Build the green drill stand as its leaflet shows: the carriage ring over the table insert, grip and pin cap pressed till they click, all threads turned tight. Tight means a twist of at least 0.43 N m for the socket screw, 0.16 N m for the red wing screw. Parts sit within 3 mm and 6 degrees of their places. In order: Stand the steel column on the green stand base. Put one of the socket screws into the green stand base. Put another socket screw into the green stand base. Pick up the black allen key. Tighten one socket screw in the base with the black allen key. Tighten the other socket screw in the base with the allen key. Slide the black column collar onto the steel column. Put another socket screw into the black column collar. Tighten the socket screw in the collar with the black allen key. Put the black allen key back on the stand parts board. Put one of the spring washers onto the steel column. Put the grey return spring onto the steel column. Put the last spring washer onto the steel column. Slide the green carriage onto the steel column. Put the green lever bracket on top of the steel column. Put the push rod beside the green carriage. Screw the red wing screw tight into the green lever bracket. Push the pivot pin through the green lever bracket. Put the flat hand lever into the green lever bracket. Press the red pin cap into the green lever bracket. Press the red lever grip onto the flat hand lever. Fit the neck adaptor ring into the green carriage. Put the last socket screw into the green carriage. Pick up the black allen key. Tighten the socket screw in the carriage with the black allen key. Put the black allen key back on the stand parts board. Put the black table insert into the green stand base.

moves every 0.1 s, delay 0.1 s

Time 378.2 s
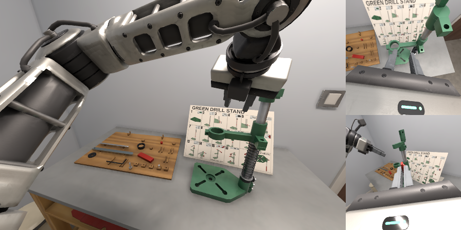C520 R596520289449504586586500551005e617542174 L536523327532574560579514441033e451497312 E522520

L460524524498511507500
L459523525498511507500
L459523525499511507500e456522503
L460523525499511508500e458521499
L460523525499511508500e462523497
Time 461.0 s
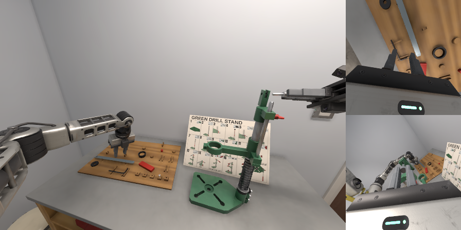C520 R581515336405502530527550582014e610531253 L428602378471595510569514571035e405543312 E522520

L474511520506483502500
L475511519506482502500
L477511518507482502500
L478511516507483503500
L482511513507484503500
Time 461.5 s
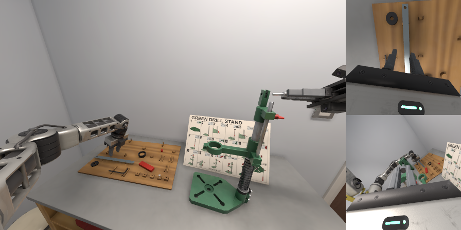C520 R581515336405502530527550582014e610531253 L414608388464593509541507591035e411546316 E522520

L487510509506485502500
L492506505504490501500
L497502502502496501500
L499501501
L500501501500500500500
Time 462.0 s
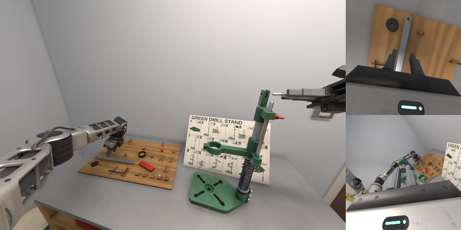C520 R581515336405502530527550582014e610531253 L408612392459591509521500598035e416549318 E522520

hold
hold
hold
L496510499500499500500
L493519499
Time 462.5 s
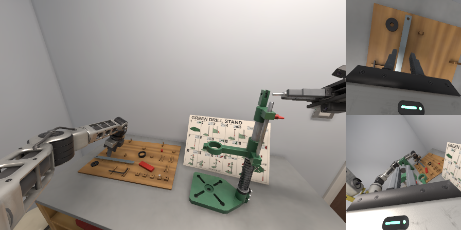C520 R581515336405502530527550582014e610531254 L408613393459591509521500598035e416549318 E522520

L493521500
L495516501
L496513501
L497511500
L498507500
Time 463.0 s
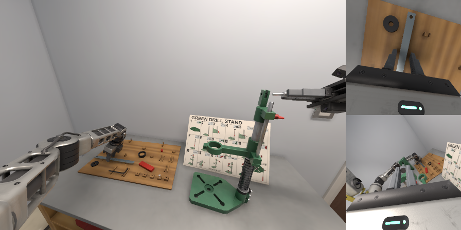C520 R581515336405502530527550582014e610531253 L405622392459591508520500598035e419553319 E522520

hold
hold
hold
L500500500501499501466
hold
L500500500500500500500
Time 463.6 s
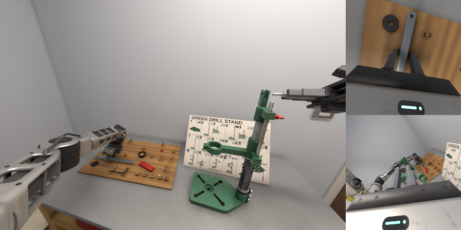C520 R581515336405502530527550582014e610531253 L404623392458591508519500598033e419554319 E522520

hold
L501495500
L502485500500501498500
L509474499500503495500
L521468496501505492500e479480493
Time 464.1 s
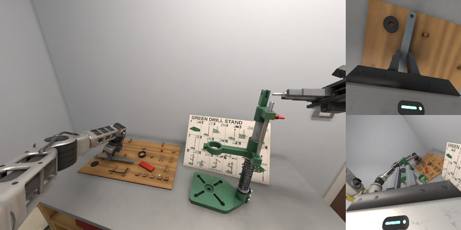C520 R581515336405502530527550582014e610531253 L405619392460591509520499598020e418553318 E522520

L531466493501506491500
L537465490502507491500
L541464489503507490500
L542464488503508491500
L543465488503509491500
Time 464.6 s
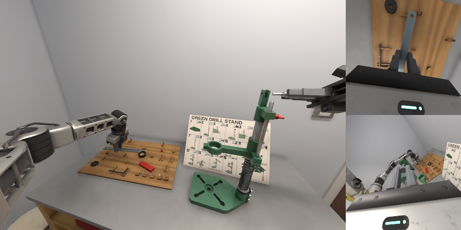C520 R581515336405502530527550582014e610531254 L423601388477596517532491594020e407544313 E522520

L543465488503509491500
L543465488504510492500
L543465487505511492500
L543466486505511492500
L543466486504511492500
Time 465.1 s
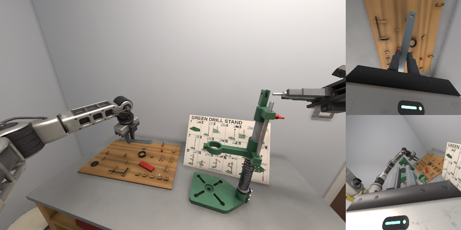C520 R581515336405502530527550582014e610531254 L449580380497596528548477585020e403539311 E522520

L543466485505512492500e502490501
L543467484505512491500
L543468482505513491500
L543468481505514492500
L543467481506513492500
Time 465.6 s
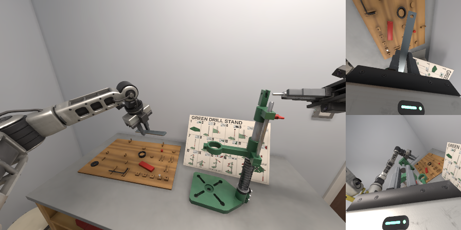C520 R581515336405502530527550582014e610531253 L472563371519592535562461569020e405535312 E522520

L543467480506513491500
L543468479506513491500
L542468480506513491500
L543468479505513491500e514489507
L543468479505513492500
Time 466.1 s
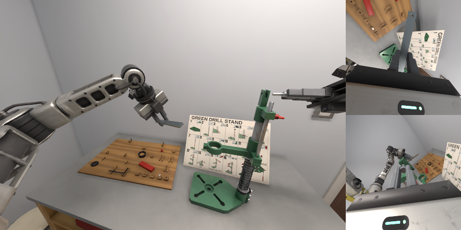C520 R581515336405502530527550582014e610531253 L495546360542583537568444547020e411530315 E522520

L542469478506513492500
L543468478506512491500
L543468478505511491500
L542469478505511491500
L542469477505511491500
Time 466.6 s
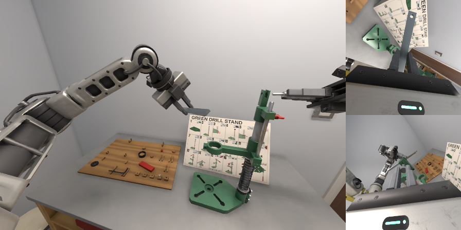C520 R581515336405502530527550582014e610531253 L516530349560572534567431528020e420526319 E522520

L542469477505510492500
L542470476505510492500e526488505
L542470476505509491500e527486503
L542472475505509491500
L542474473505509492500
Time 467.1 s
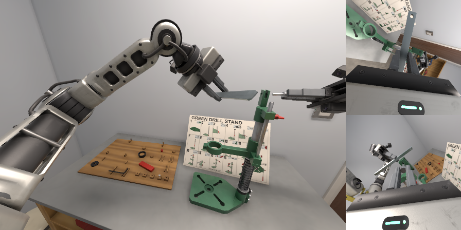C520 R581515336405502530527550582014e610531253 L539514336576559528559420509020e434520322 E522520

L543478470505509491500
L543482468505509491500
L538492471505509490500
L528505477505509490500
L517512485504507492500
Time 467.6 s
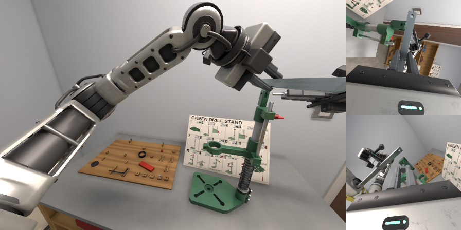C520 R581515336405502530527550582014e610531254 L561506321588543519545411492020e450517323 E522520

L508508493502504495500
L502503497
L500500499
hold
hold
hold
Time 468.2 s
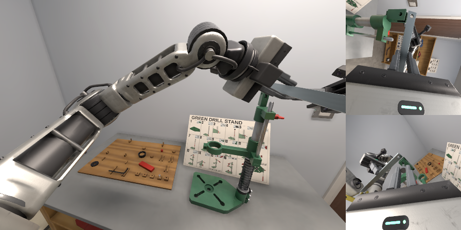C520 R581515336405502530527550582014e610531253 L564509318592537515539409487020e451522324 E522520

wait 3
L498500500500502499500
L497501499500503498500
L498502499
L501502499
L502502499500500499500
L501502500499500497500
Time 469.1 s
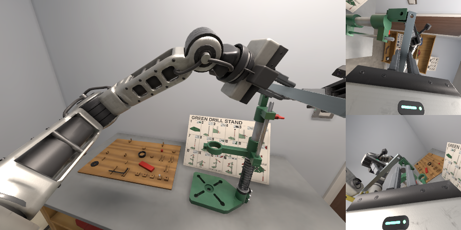C520 R581515336405502530527550582014e610531253 L563510317593536513537408486020e450524324 E522520

L500502501497500493500
L499501501496500489500
L499500500497501491500
hold
hold
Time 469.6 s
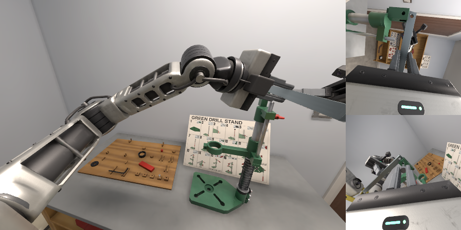C520 R581515336405502530527550582014e610531253 L564511317596524511525404490020e448530325 E522520

hold
hold
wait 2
R499500500 L500501499497500492500
R498500500500501501500 L499502499494499485500e492524502
L498505500494500483500
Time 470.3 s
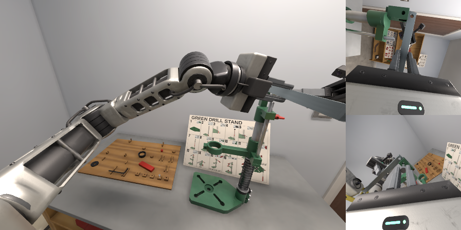C520 R581515336405502531527550582014e610531254 L564511317598517510518402493020e447532326 E522520

R498500500501501500500 L499505500495500485500
R498500500501502500500 L499506500496500489500
R497500500 L499506499497500493500
L500505499
L500504500
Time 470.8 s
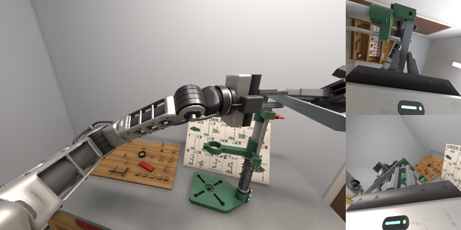C520 R580515336406501533529549582014e612532251 L563514317599497510497400501020e445548326 E522520

hold
L500501500
hold
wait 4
R498500500500500501500
R497500501500501501500
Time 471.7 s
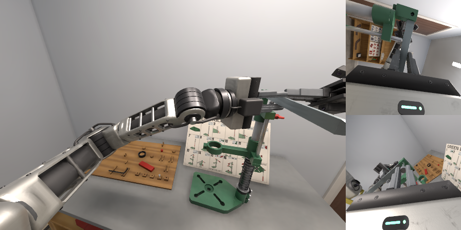C520 R580515336406501533529549582014e612532251 L563515317599497510497400501020e445549325 E522520

R498500501
hold
R499500501
R498500501498500501500
R498500500489500504500
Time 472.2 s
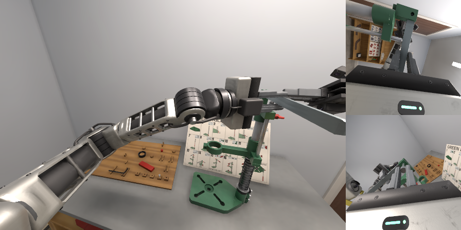C520 R579515337406500534529550582014e612533251 L563515317599497510497400501020e445549325 E522520

R499500500480500507500
R499499500476500508500e500493499
R498499501475500508500
R498499501475500509500
R498500500476500509500
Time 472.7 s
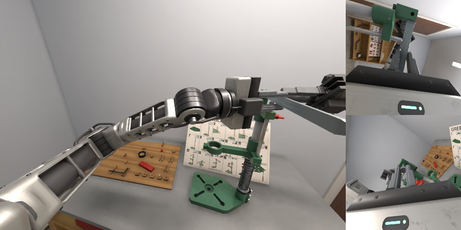C520 R578515337406501534522577560014e612531250 L563515317599497510497400501020e445549325 E522520

R498500500476500509500
R499499500479500508500
R498499500496500502500
R498499501514500495500
R498500501524500492500
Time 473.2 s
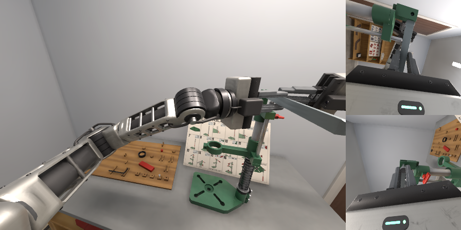C520 R577515337406500534511595530014e612530250 L563515317599497510497400501020e445549325 E522520

R498500501526500491500
R498500501525500491500e499500501
R498500501525500491500
R498500501525500491500
R499500501523500492500
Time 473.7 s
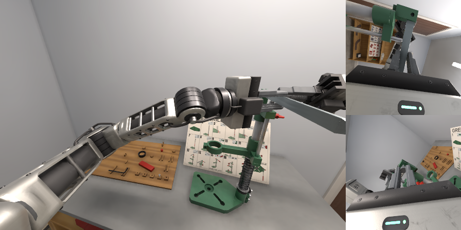C520 R576515338406501533524569569014e612531251 L563515318599497511497400501020e446549325 E522520

R499500500515501495500
hold
hold
hold
R500500501489500504507
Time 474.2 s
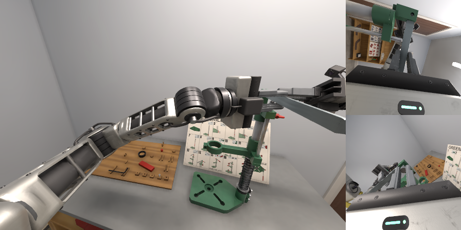C520 R576515338406500534529549582014e612532251 L563515317599497510497400501020e446549325 E522520

R499500501479500508500
R499500501475500509500
R499500501475500509500
R498500501475500508500
R498500501475500508500
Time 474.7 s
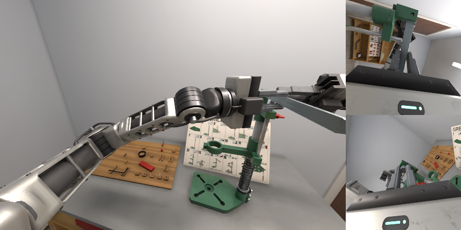C520 R575515338406500533521577560015e612531251 L563515317599497510497400501020e446549325 E522520

R498499500475500509500
R499500500478501508500e502493497
R499500500496500501500
R498500500515500494500
R498500501524500492500
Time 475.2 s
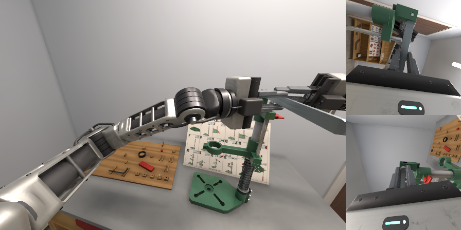C520 R575515338406501533511595530015e612529251 L563515317599497510497400501020e445549325 E522520

R499500501525500492500
R499500500525500491500
R498500500525500491500
R498500500525500491500
R498500501522500493500
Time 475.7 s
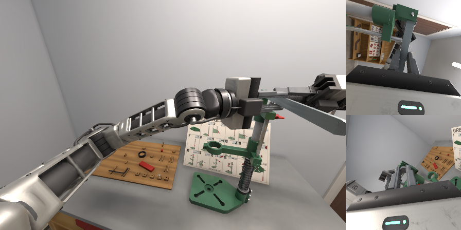C520 R574515338406500533525569568015e612532251 L563515317599497510497400501020e445549325 E522520

R498500501504500499500
R499500501485500505500
R499500501476500508500
R499500501475501509500
R498500500475501509500
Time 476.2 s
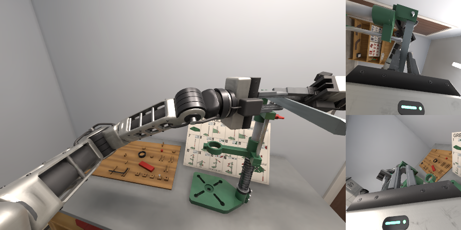C520 R573515339406500533524570567015e611532252 L563515318599497511497400501020e445549325 E522520

R499500500475500509500e500492498
R499500501475500509500
R498499501480500507500
R499499500506500497500
R500500500535500487500
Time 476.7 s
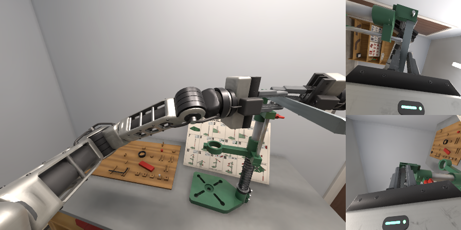C520 R572515339406500534510595529015e611529251 L563515318599497510497400501020e445549325 E522520

R500500500548500483500
R500500500547500484500
R500500500530500490500
hold
hold
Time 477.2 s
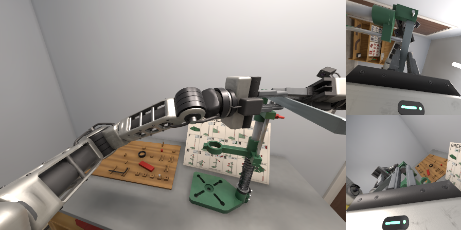C520 R572515339406500533529551581015e611533252 L563515317599497510497400501020e445549325 E522520

hold
R500500500500500500490
hold
hold
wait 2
L500500500500500500512
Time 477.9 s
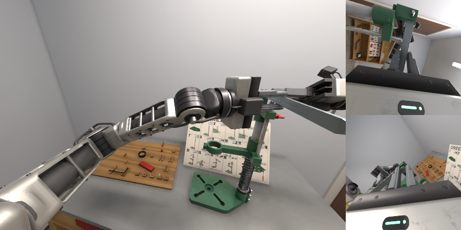C520 R572515339406500533529550582014e611533252 L563515317599497510497400501020e445549325 E522520

hold
hold
hold
L493501500
L480501498e479498498
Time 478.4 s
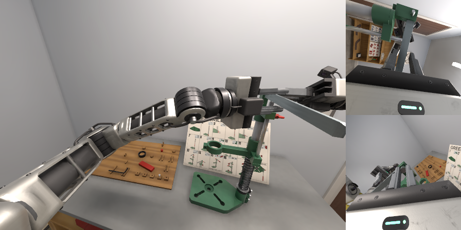C520 R572515339406500533529550582014e611533252 L563515317599497510497400501032e446549325 E522520

L471504501502499502500e468494497
L469510507504497506500e466490495
L470519516506495511500e465487493
L470527525508494514500e463486491
L469534532509493515500e464489489
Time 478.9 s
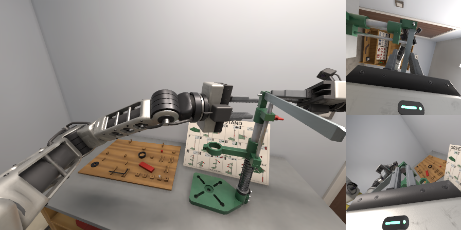C520 R572516339406500533529550582014e611533252 L548522322598507516509401494032e430547323 E522520

L470535536509494515500e467492488
L471535536508495514500e474494488
L471536536507495514500
L471536536507495515500
L472536537507496515500
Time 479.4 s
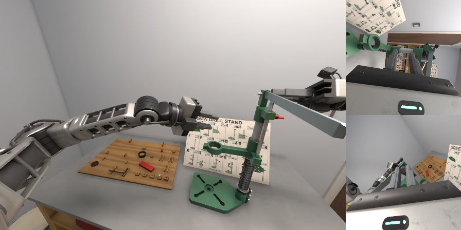C520 R572515339406500533529550582014e611533252 L530542343590532530539410480032e411543316 E522520

L472537537507497515500
L472537537507497515500
L472536536507497515500
L472536536506497515500
L472536536505497515500e499501499
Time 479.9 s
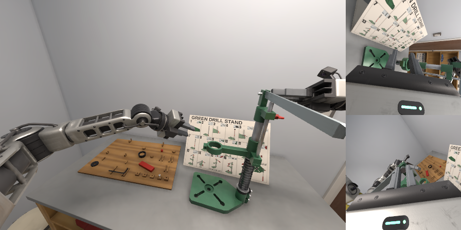C520 R572515339406500533529550582014e611533252 L515562363577550540562427472032e407544313 E522520

L472537536505498515500e500499500
L473536536505498516500
L473536537505498516500
L473537536505499516500
L473537536504499516500
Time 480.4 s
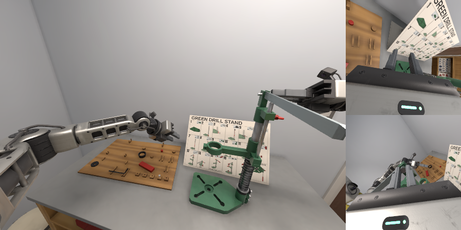C520 R572516339406500533529550582014e611533252 L500582382558566547581451469032e409546315 E522520

L473536536504499516500
L474537536504500517500
L474537535503500518500
L475538535502500518500
L478536532502500517500
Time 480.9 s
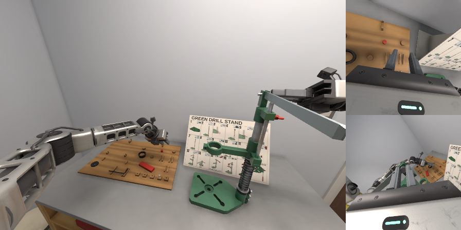C520 R572516339406500533529550582014e611533252 L486602402535578551592481466032e420550320 E522520

L482532526502500517500
L488522518502500513500
L495511510501500508500
L498504504
L500501502
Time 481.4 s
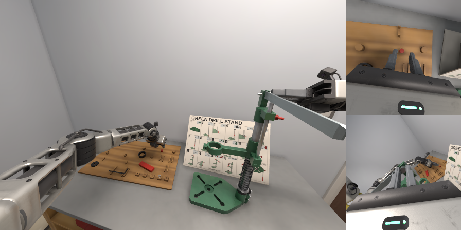C520 R572516339406500533529550582014e611533252 L480613410520583553594500466032e430553323 E522520

hold
hold
hold
L500510503500499500497
L500520507500499501500
L502522508
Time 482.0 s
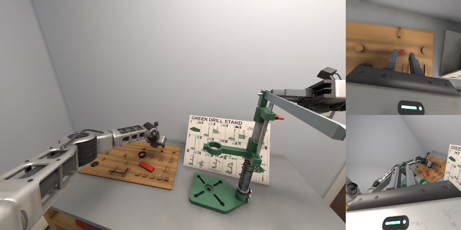C520 R572516339406500533529550582014e611533252 L480614411519583553594500466030e431553323 E522520

L502517507
L502514506
L502511505
L501507503
hold
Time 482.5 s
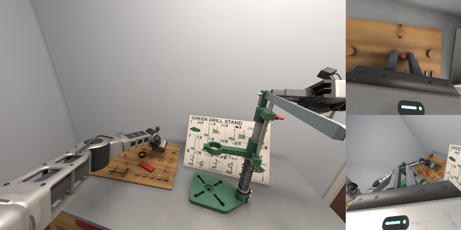C520 R572516339406500533529550582014e611533252 L481623414518583553594500467029e440559323 E522520

L500500500
hold
L500500500500500500472
hold
hold
